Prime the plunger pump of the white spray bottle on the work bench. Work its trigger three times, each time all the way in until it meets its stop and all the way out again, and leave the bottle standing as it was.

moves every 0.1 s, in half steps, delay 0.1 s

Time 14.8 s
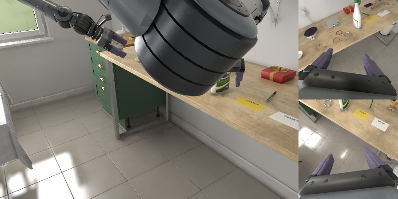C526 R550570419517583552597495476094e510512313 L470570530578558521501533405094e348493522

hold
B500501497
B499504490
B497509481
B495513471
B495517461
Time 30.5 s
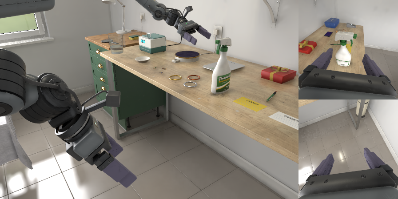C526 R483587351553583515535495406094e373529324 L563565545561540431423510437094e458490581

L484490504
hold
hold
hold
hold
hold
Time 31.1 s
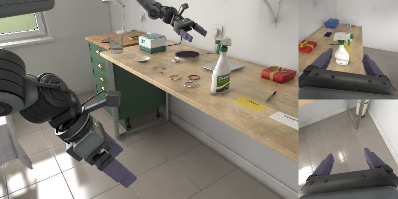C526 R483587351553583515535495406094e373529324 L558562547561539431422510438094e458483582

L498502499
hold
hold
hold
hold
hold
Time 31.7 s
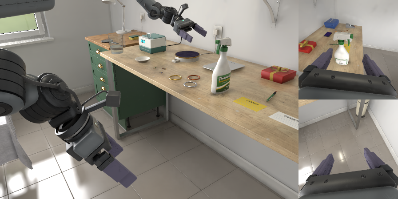C526 R483587351553583515535495406094e373529324 L558562547561539431422510438094e458483582

hold
hold
hold
hold
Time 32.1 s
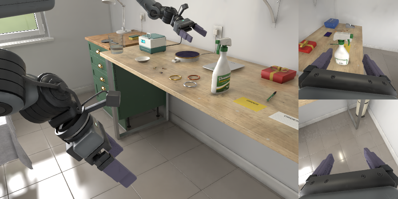C526 R483587351553583515535495406094e373529324 L558562547561539431422510438094e458483582

done
